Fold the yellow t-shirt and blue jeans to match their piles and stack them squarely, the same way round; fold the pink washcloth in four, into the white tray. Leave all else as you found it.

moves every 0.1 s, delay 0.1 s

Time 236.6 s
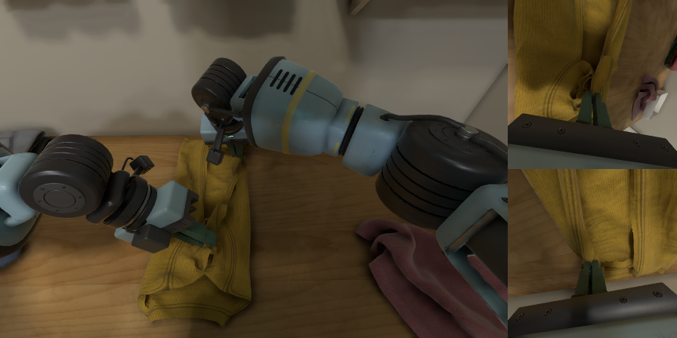C545 R489596357506593536400506501003e548547293 L481593295559580507581441499005e376557265 E500545

L500501500500500499500
hold
hold
R500500500500500499513 L500501500500500500513
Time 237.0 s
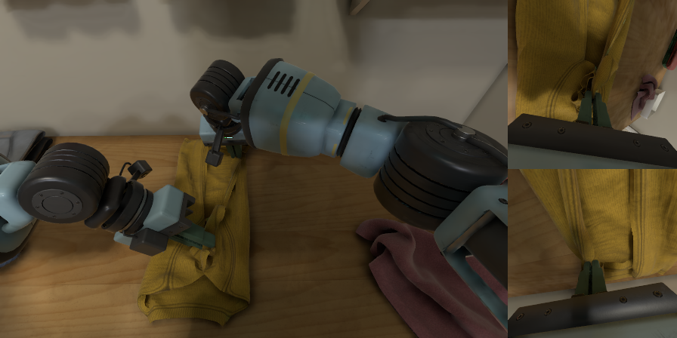C545 R489597357506593536400506501003e548547293 L481594295561579507579439499005e375558263 E500545

hold
hold
hold
L500499500
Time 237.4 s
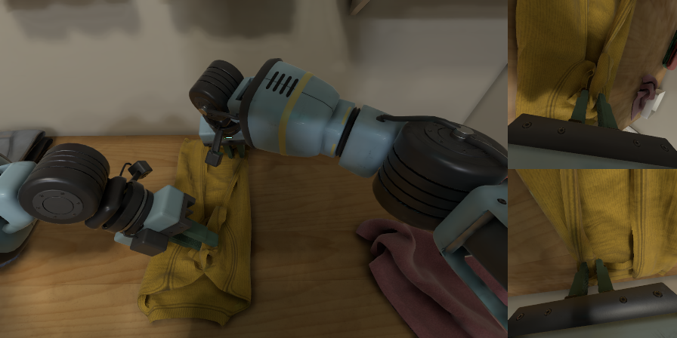C545 R489597357507593536400507501016e547547293 L481594295561579507579439499018e375558263 E500545

R500497500 L498496500
R500493499500500500503 L495492500500500500503
R500490498 L493489500
R500489497 L493488499500500500504
